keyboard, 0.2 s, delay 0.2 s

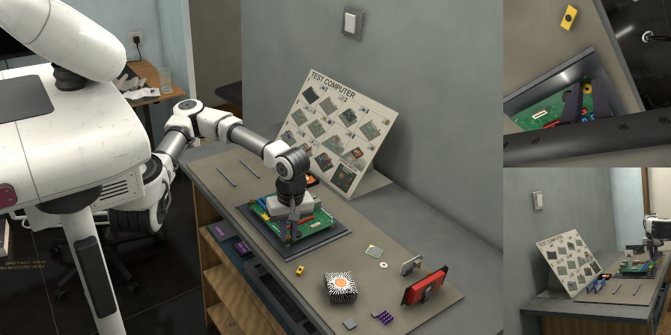R 92 770 847, 0 100 1, -97 0 -25, 15. Base. Camera 827, 0 55 84, 100 0 0

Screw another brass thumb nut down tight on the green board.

> e24 x15
